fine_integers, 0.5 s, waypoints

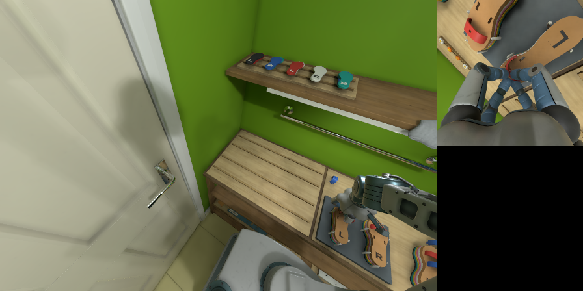R 455 -147 850, 24 -29 -93, 6 96 -29, 12, tips 0 -16 155, 14 0 155, 0 14 155, -9 0 153. Base. Camera 4 205 1496, 53 35 -77, 55 -83 0
45514,-14744,85020,366,28581,-4302,1152,0,-1637,15506,1386,0,15465,0,1415,15463,-877,0,15250,0,0,0

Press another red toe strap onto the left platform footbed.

45453,-14655,84808,359,28654,-4211,0,0,-1137,15306,590,0,15067,0,627,15072,-580,0,15053,-2,0,3
